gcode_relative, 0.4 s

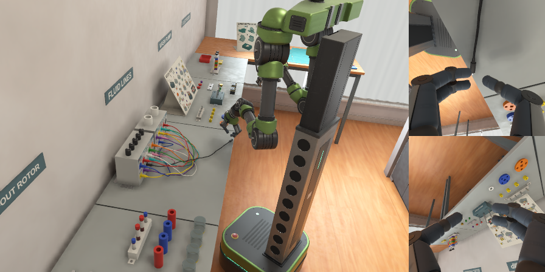R 398 -339 1087, 47 6 -88, 17 97 16, 47, tips 0 -33 130, 12 32 131, -12 31 130. L 345 42 899, 3 -11 -99, 100 7 2, 17, tips 0 17 130, 12 -17 131, -12 -17 130. Base. Camera -547 1418 1895, 52 -67 -53, -76 -65 7

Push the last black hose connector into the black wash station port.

T1 G91 G1 X0.0 Y0.0 Z0.0 A0.0 B0.0 C0.0 S47.4
T2 G91 G1 X0.2 Y-0.7 Z-0.6 A-0.1 B-0.1 C-0.2 S17.5
